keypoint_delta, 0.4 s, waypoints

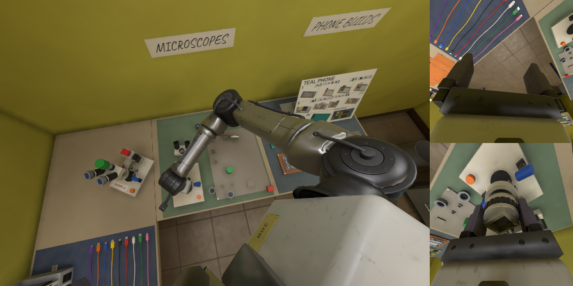R -148 730 77, 0 100 3, -95 -2 32, 58. L -367 503 -237, 0 100 0, 64 0 77, 94. Base. Head -50 69. Camera 1645, 0 93 36, 100 0 0

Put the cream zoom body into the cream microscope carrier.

R500506499491500504509500498 L500500500 E500500
